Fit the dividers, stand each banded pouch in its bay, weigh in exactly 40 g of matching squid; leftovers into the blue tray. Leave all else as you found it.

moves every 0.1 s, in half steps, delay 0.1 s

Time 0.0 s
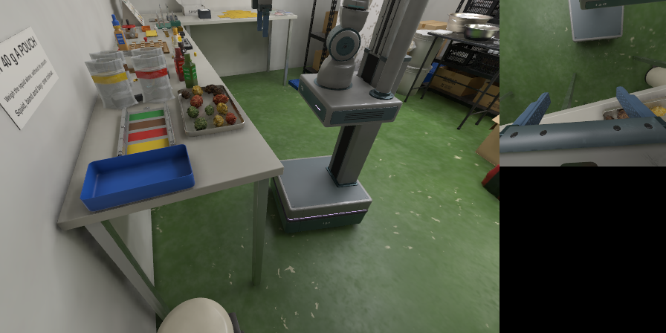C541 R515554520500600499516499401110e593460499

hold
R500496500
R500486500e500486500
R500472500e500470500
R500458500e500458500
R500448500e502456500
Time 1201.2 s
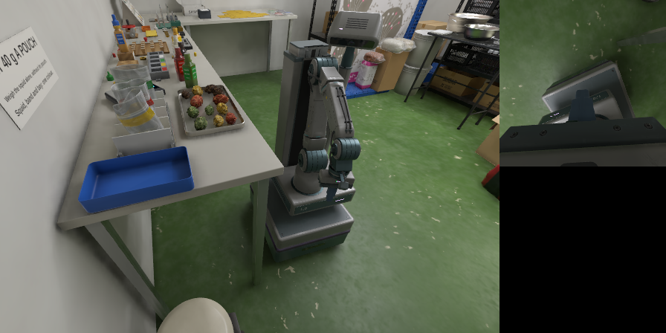C541 R579668388500600496400500506000e574575471

B570501509
B573500507
B575501509
B576501510
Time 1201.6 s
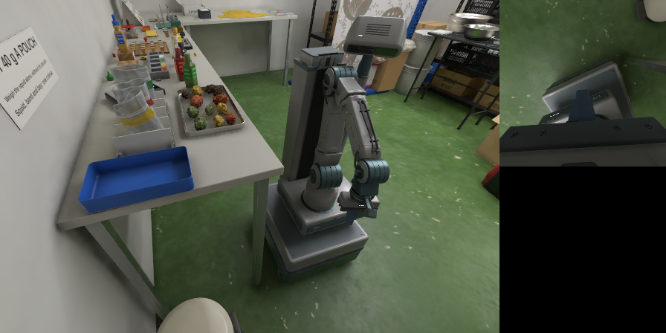C541 R589668365500600496400500503000e582575444

B575501511
B573501508
B570500508
B566501508
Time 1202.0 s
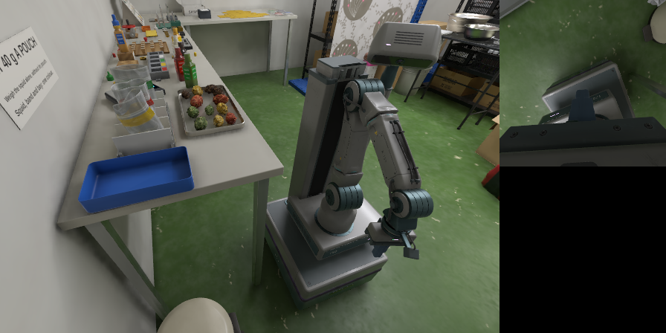C541 R602668332500600496400500500000e592575415

B561500508
B555501508
B549500505
B541500505
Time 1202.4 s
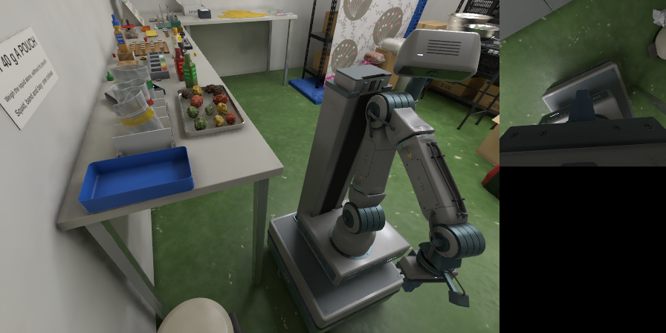C541 R613668309500600496400500498000e601575391

B533500503
B524500504
B516500503
hold
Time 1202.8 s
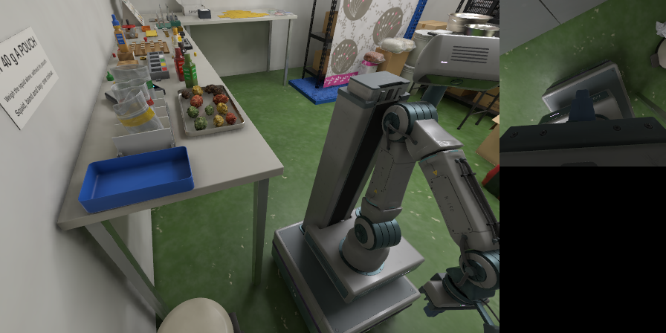C541 R619668297500600496400500497000e606575378

hold
B500500500
B503500500
B504500501
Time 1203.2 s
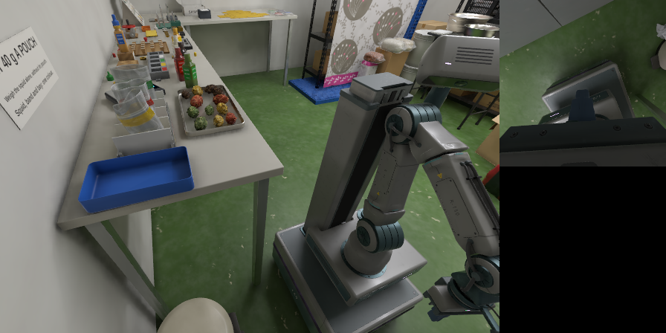C541 R620668294500600496400500497000e607575376

B505500501
B506500501
B507500501
B508500501
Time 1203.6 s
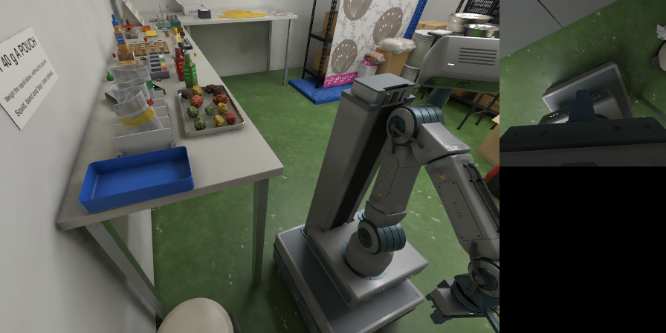C541 R621668292500600496400500496000e607575374

B508500501
B509500501
B510500501
B511500501
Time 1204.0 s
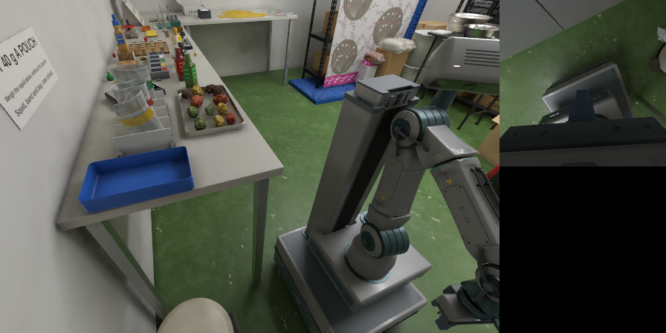C541 R622668289500600496400500496000e609575371

B511500501
B511500502
B511500502
B511500502
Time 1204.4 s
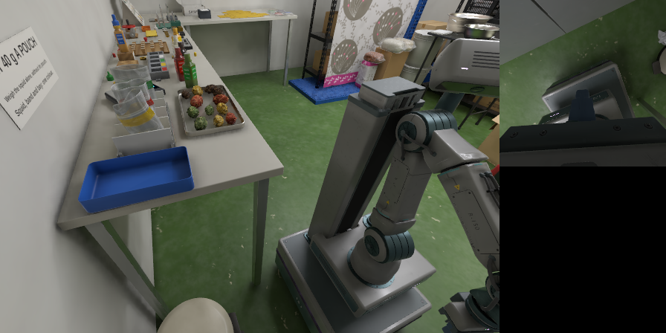C541 R624668285500600496400500496000e610575367

B511500502
B512500502
B512500501
B511500501
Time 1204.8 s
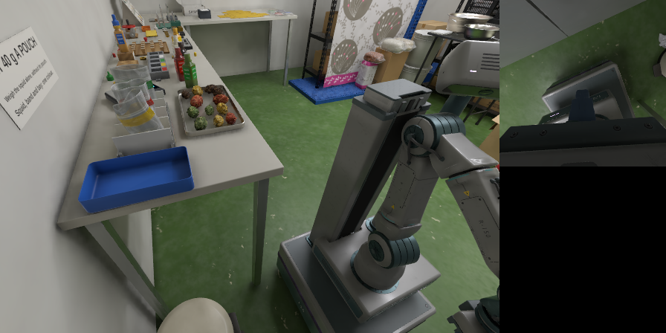C541 R626668281500600496400500495000e612575363

B510500501
B510500501
B509500501
B508500501
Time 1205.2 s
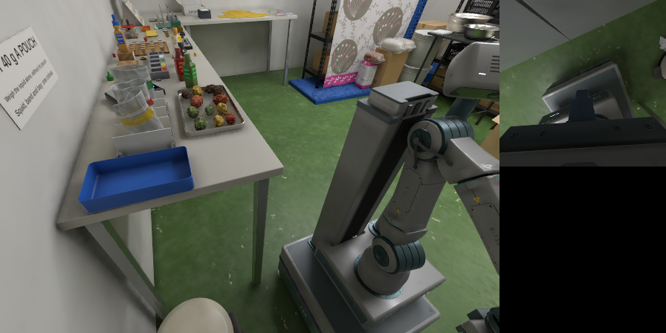C541 R628668277500600496400500495000e614575359

B507500501
B507500501
B506500501
B505500501
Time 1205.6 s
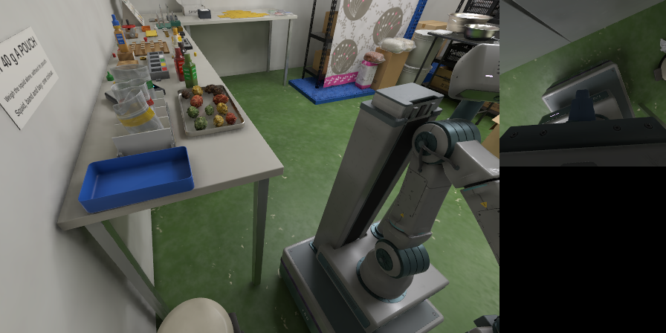C541 R630668274500600496400500495000e615575356

B504500501
B503500500
hold
hold
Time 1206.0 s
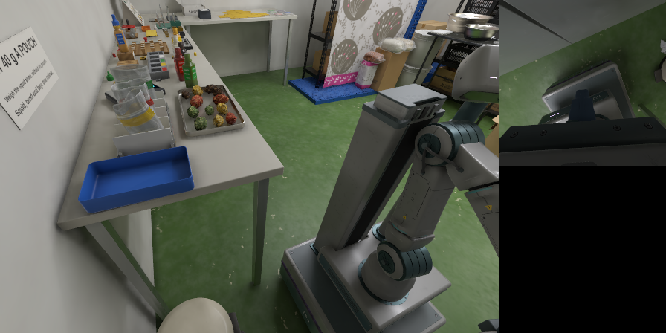C541 R630668273500600496400500494000e616575354

B501500500
B502500500
B503500501
B504500501
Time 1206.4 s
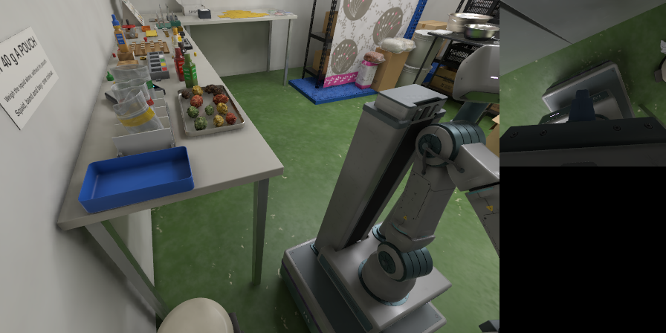C541 R631668272500600496400500494000e616575354

B504500501
B505500501
B505500500
B506500500
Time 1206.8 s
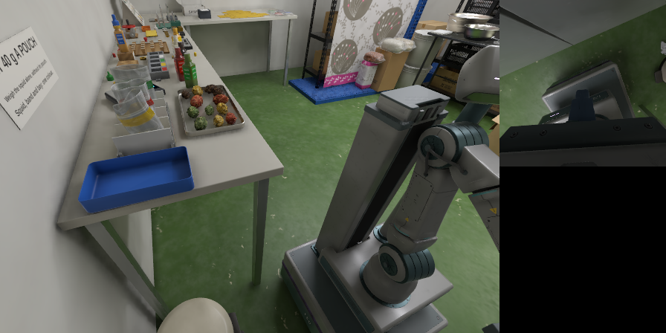C541 R631668271500600496400500494000e616575353

B505500500
B504500501
B504500501
hold
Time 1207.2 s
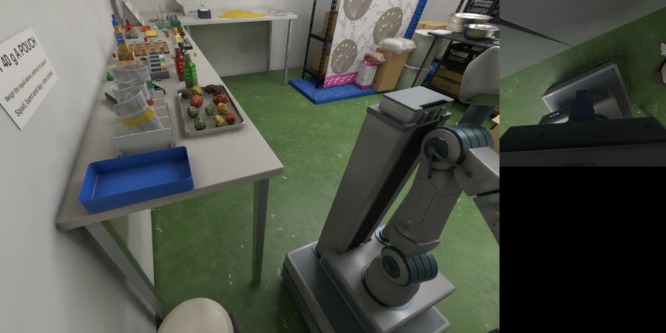C541 R632668269500600496400500494000e617575351

B503500500
hold
R500500500502500499500
hold
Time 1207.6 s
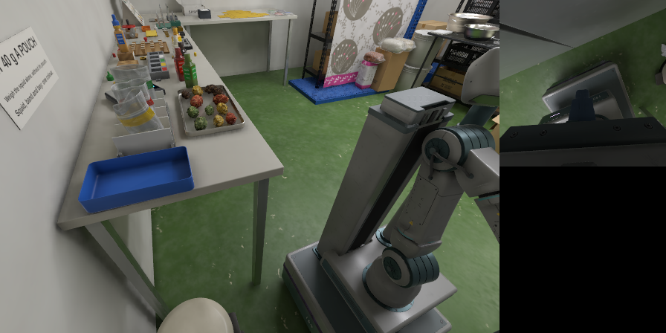C541 R633668268500600495400500494000e618576350

hold
R500500500500500500500
hold
hold
hold
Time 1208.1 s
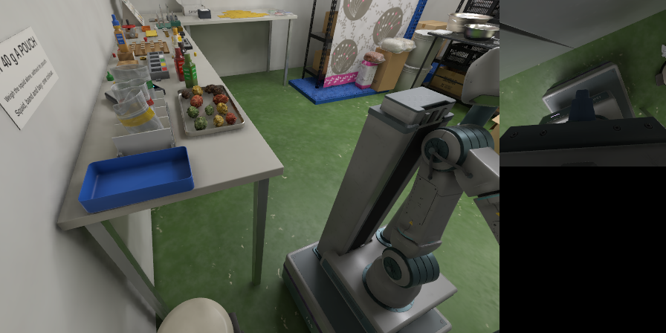C541 R633668268501600495400500494000e617576351

hold
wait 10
B500500499
B500500494
B500500485
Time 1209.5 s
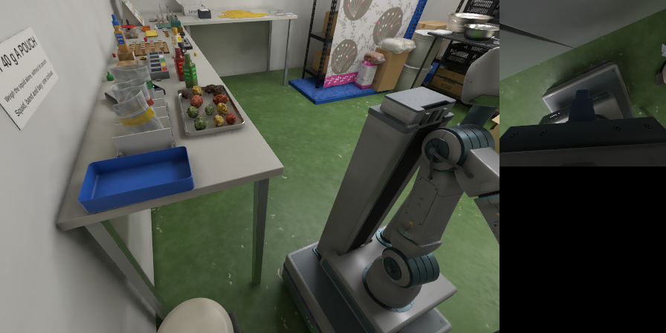C541 R633668268500600496400500494000e618576350

B500500473
B500500462
B500500452
R498500501 B500500444
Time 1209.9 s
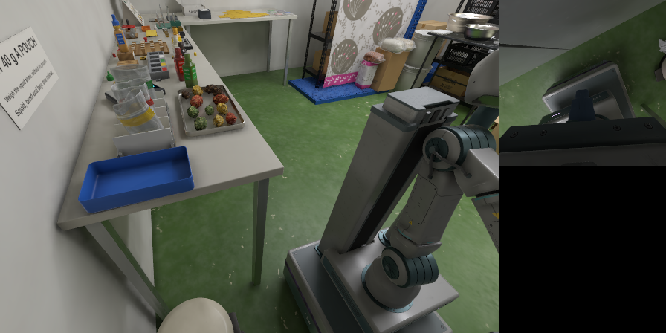C541 R628668267500600496400500500000e618576350

B500500436
B500500430
R499500498 B500500424
B500500419
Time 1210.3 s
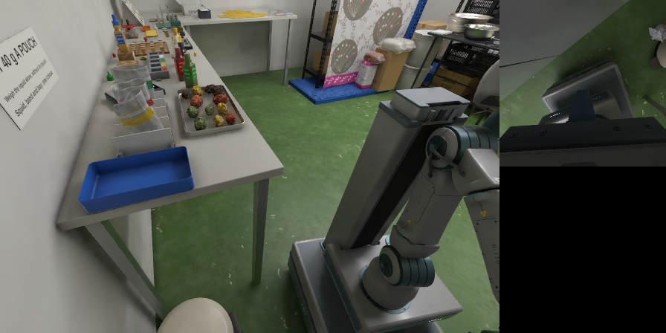C541 R615668267499600496402500518000e619576350

B500500415
B500500413
B500500413
B500500414
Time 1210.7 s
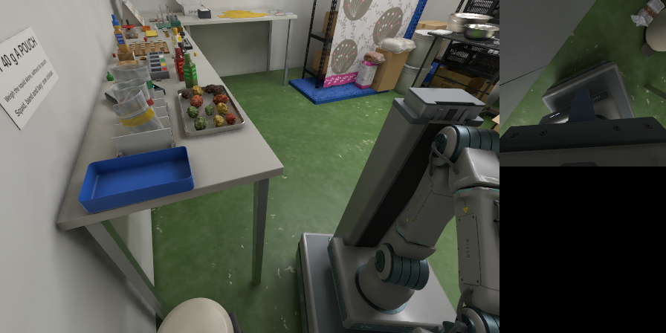C541 R595668270498600496410500543000e621576349

B500500416
B500500419
B500500424
B500500431
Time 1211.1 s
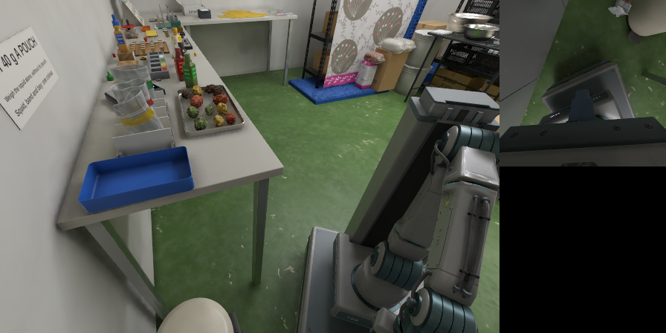C541 R581668276498600496420500560000e623576348

B500500439
B500500447
B500500456
B500500466
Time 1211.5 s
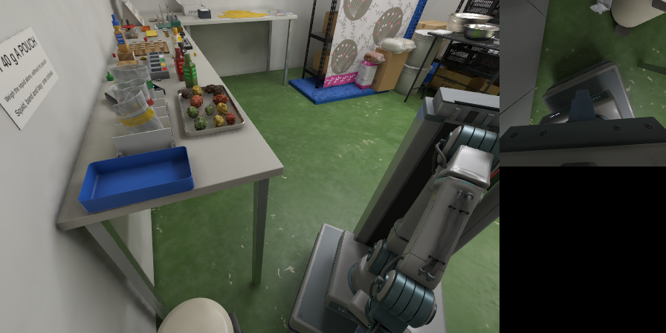C541 R568668284497600497434500575000e624576347

B500500477
R503500499 B500500488
B502500492
B507500483
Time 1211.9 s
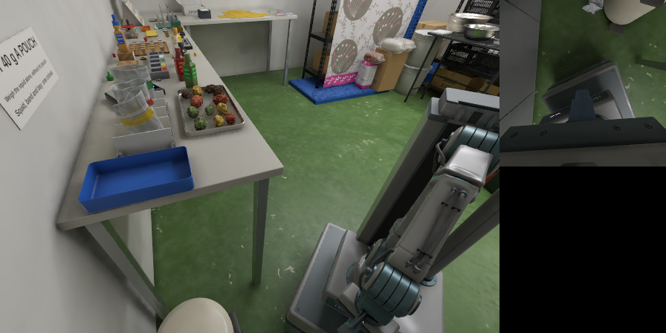C541 R565668287497600497438500579000e624576347

B515500464
B522499445
R498500501 B527498434
B528498431
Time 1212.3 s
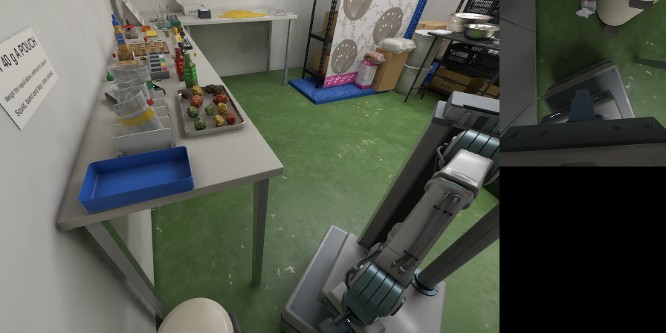C541 R556668288496600497447500585000e622576342

B526498436
B521499447
B515499464
B507500484
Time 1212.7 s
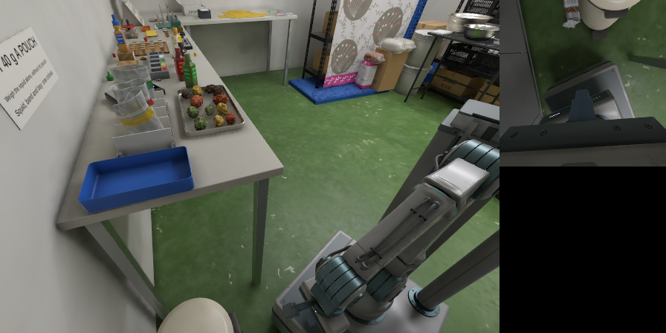C541 R542668291496600498462500593000e615576333

hold
R502500498
hold
hold
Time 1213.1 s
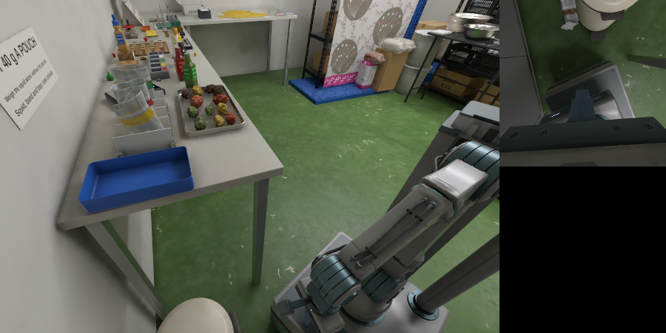C541 R540668291496600498464500593000e614576331

hold
R488528484498502504540
R477560463498502508540
R469586449496502510540
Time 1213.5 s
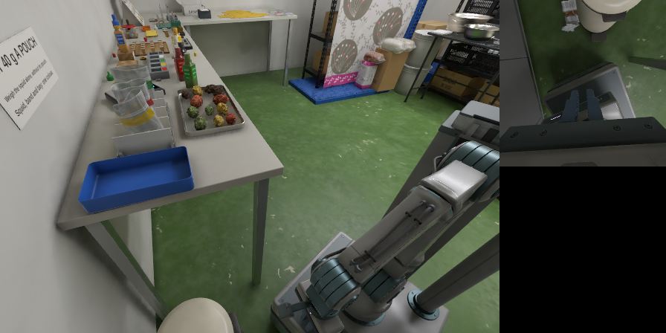C541 R539671289494600497464500593028e613575330

R465594443496504512540
R461600439494504514537
R461602439496504514500
R461602441496504516500
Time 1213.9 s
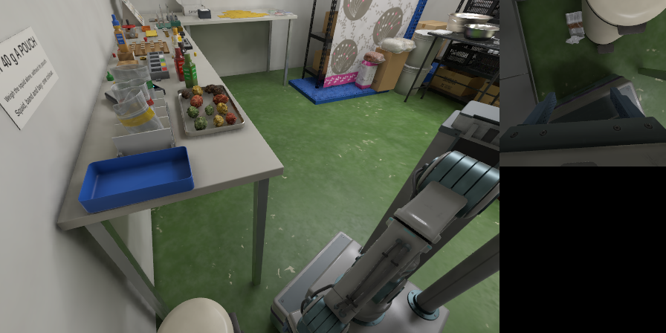C541 R532691278486599495467500594090e596573319

R461602443494504516500
R463602449494504514500
R463600457494504514500
R465596463496502512500
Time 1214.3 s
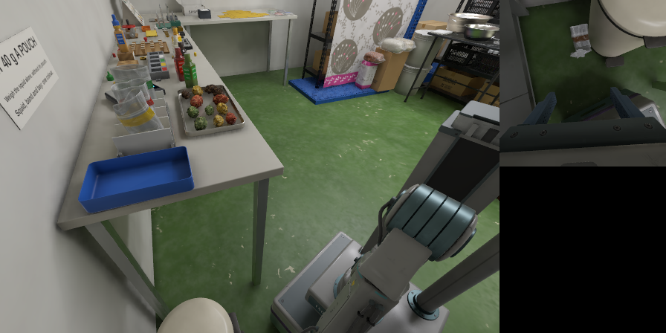C541 R525711268477597493470500595090e574577302

R467592469496500512500
R465590475496500512500
R464590479496500512500
R464592481496500512500
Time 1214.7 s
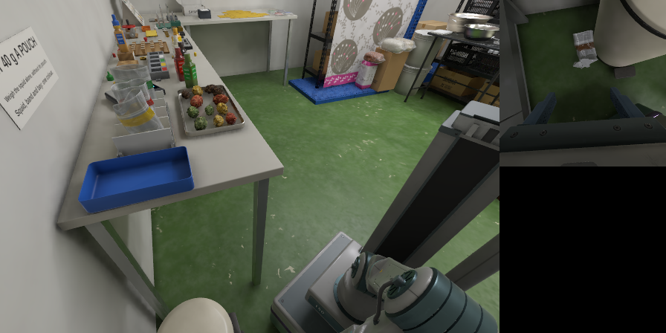C541 R518730262470595490471500596090e566590273

R466592483498500512500e484608388
R468592483498500510500
R468592483496502510500
R468592483496500510500
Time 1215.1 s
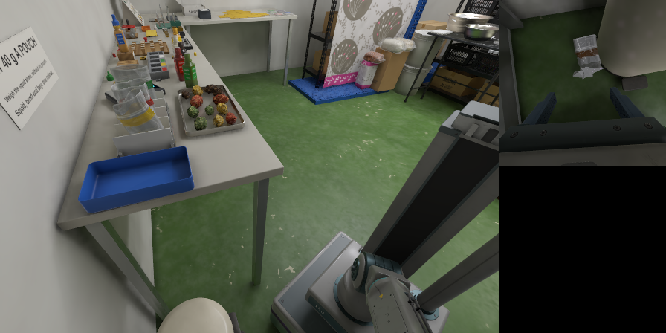C541 R511748258463592489471500596090e563611250

R468590483496500510500
R470582485498500510500
R500502500500500500500
R498502496
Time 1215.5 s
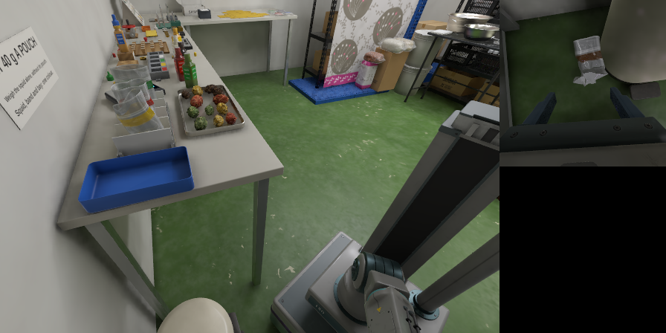C541 R507758257459590487471500596090e561626240

hold
hold
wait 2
R506498506
R510496510
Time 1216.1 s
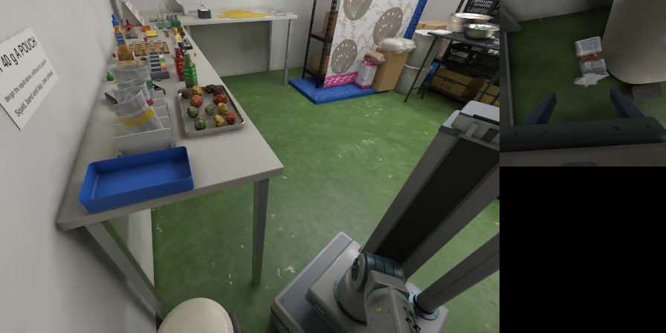C541 R507758256459590487471501596090e561626240

R512494510
R508496508
hold
hold
